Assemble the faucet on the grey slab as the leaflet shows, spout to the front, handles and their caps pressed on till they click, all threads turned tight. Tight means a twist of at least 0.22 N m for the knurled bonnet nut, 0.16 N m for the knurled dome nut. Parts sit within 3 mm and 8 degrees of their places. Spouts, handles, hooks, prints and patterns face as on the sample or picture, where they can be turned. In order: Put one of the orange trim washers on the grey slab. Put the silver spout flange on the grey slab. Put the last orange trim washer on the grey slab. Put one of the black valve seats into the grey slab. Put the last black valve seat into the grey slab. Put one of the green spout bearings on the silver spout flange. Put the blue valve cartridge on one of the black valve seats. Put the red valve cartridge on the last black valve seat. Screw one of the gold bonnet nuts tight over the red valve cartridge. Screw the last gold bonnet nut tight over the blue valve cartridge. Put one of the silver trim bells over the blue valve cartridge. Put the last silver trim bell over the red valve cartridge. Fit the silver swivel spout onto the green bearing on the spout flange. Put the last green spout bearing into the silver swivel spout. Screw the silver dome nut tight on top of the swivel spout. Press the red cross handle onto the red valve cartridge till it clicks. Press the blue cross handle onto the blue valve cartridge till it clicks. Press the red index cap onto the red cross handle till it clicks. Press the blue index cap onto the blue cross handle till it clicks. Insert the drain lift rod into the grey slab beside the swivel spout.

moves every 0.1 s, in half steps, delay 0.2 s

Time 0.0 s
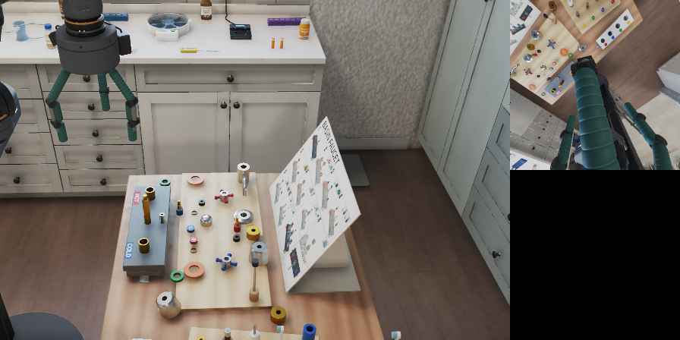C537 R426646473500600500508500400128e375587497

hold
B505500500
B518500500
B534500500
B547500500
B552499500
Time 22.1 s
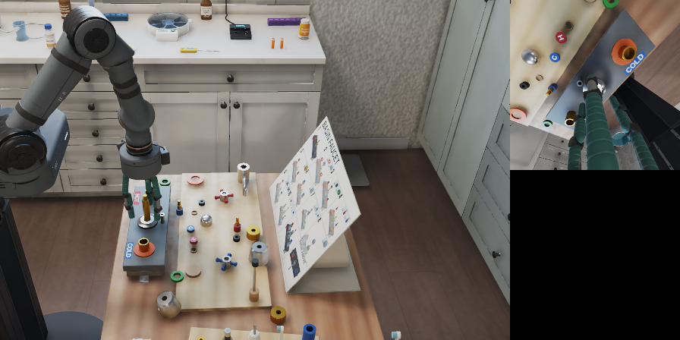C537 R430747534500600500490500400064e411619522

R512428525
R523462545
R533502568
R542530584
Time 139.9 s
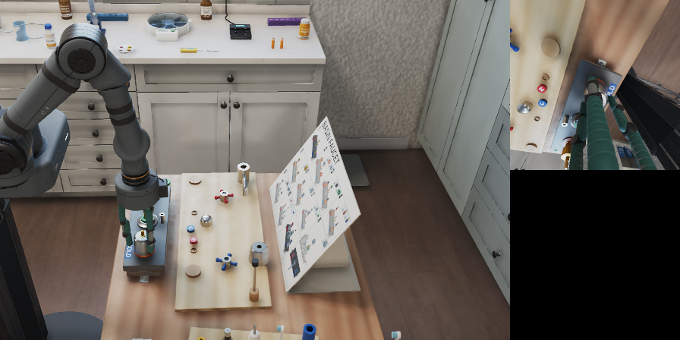C537 R432752508500600500465500406058e414622504

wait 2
R500476500
R500452500
R507432501
R519426501500500500506
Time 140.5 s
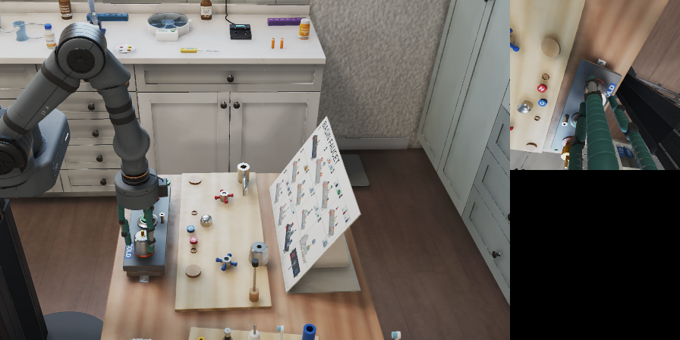C537 R432750508500600500465500406058e412621504

R542444502
R563472502
R586500503
R599520505
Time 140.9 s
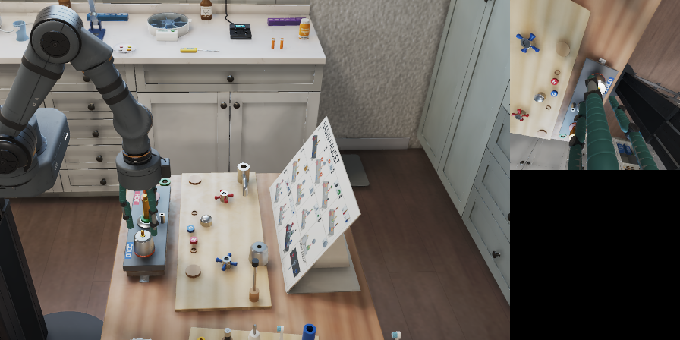C537 R436736508501600500465501406064e404613502

R603528505
R605528504
R605528504
R603530505499500498500
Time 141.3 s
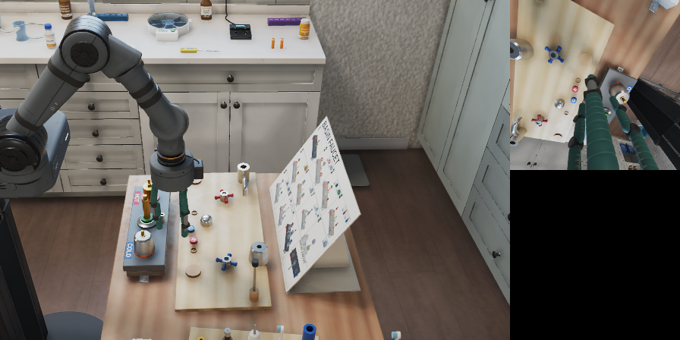C537 R456738509500600500465500406064e419619504

R605530504
R606530505
R605530504e565568510
R603528505
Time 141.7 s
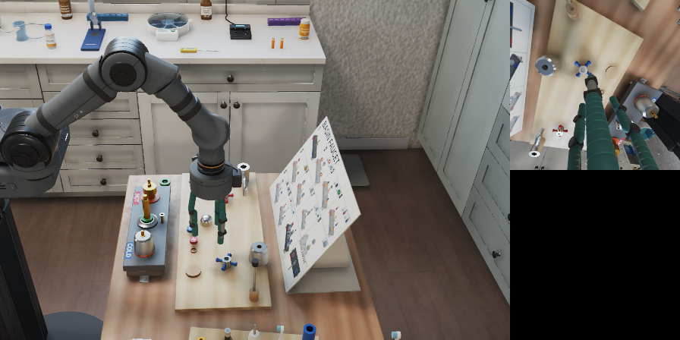C537 R478744510499600500465500406064e435631506

R592526501
R578522505
R549514502
R523506501
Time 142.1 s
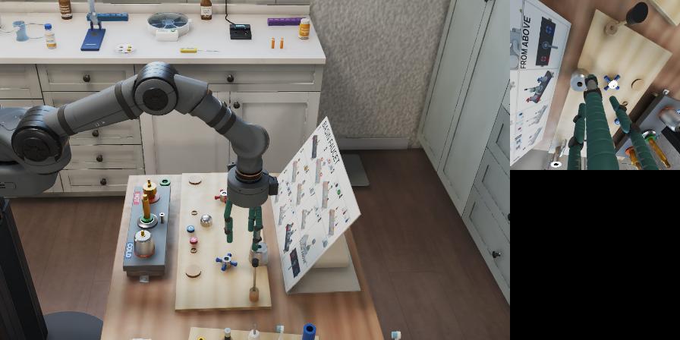C537 R499750511499600500464500407064e450646509

hold
hold
hold
hold
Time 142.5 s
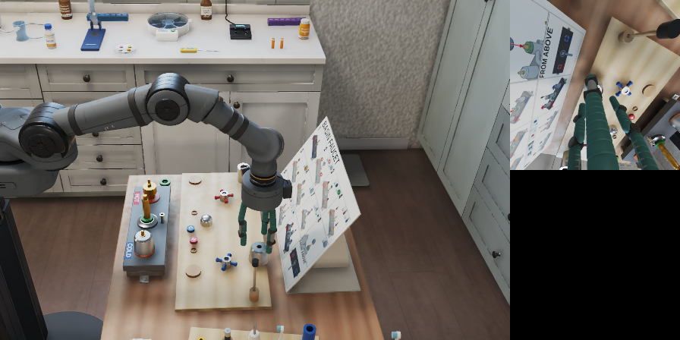C537 R506752511500600500465500406064e454651510

hold
hold
R503522501
R504544503
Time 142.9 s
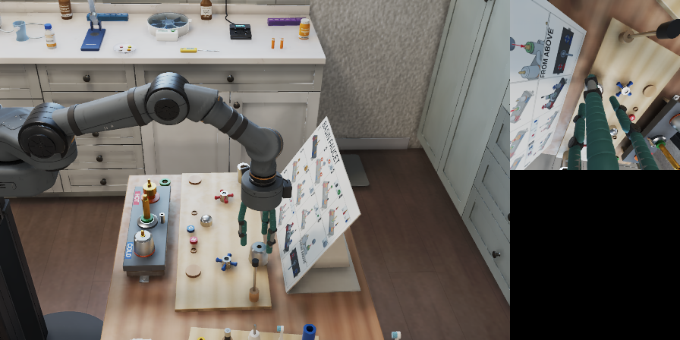C537 R506752511500600500465500406064e454651510

R504550503
R503540501
R500522500
R500506500500498500479
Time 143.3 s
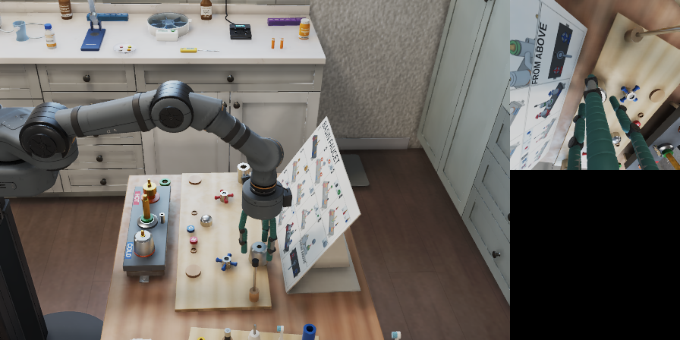C537 R506760512500600500465500406064e455656511

R500500500500500500500
hold
hold
hold
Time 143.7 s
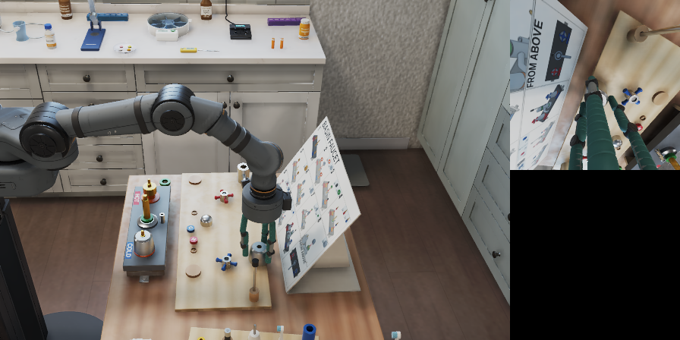C537 R506762512500600500465500406053e456658511

hold
R494478506
R482458512
R456450527
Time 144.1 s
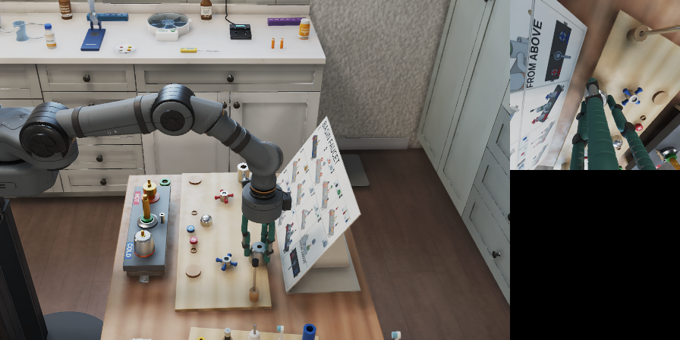C537 R506762512500600500465500406048e456658511

R431454541
R417460553
R410466557e441438521
R407468559
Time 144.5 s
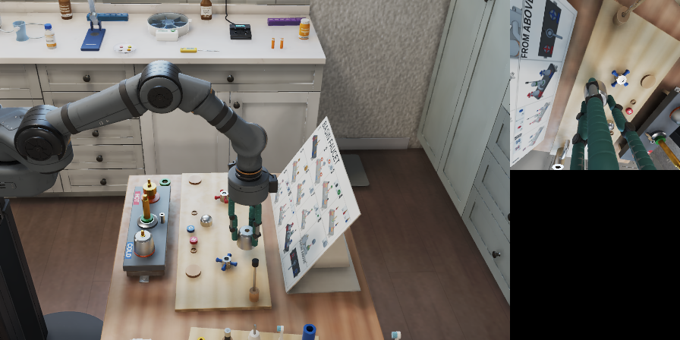C537 R496752518501600500465500406048e449645513

R406468557
R407470556
R408470558
R409470559
